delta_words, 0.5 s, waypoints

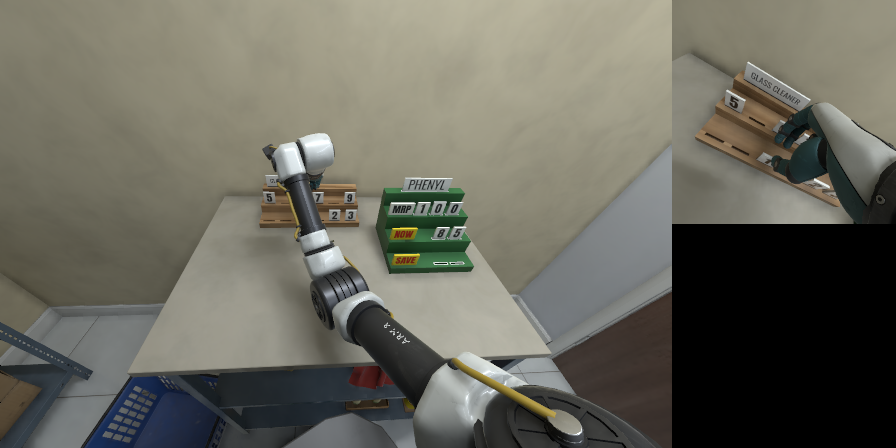R -91 400 587, -18 98 -2, -7 1 100, 17, tips 15 31 124, 24 63 125, 6 64 125, -10 41 66, -22 39 59. Base. Head -28 35. Camera 513, 3 65 76, 100 -5 0

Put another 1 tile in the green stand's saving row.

R left 1 down 27 near 1 tipaway 0 close 1t500500500r500500500l500500500 B500500500
